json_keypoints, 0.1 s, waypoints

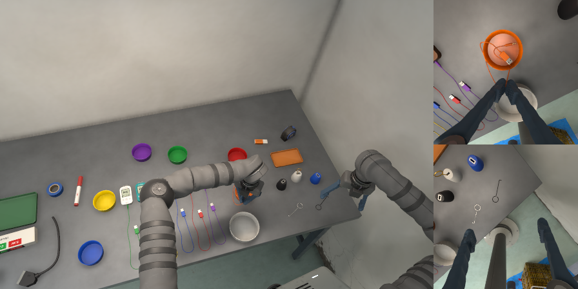R 435 -385 193, 0 0 -100, -42 -91 0, 124. L 514 -47 84, 0 0 -100, -55 -83 0, 0. Camera 19 162 1227, 56 -9 -83, -10 -99 4
{"right": {"points": [434.9, -384.9, 312.8, 465.4, -319.9, 192.7, 404.3, -450.3, 192.9]}, "left": {"points": [514.2, -47.6, 204.0, 508.7, -55.8, 83.9, 519.7, -39.1, 84.0]}}

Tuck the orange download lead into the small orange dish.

{"right": {"points": [434.7, -383.9, 312.7, 465.0, -319.3, 192.4, 404.1, -449.7, 193.1]}, "left": {"points": [562.2, -61.2, 207.1, 556.3, -69.4, 87.1, 567.2, -52.6, 87.1]}}
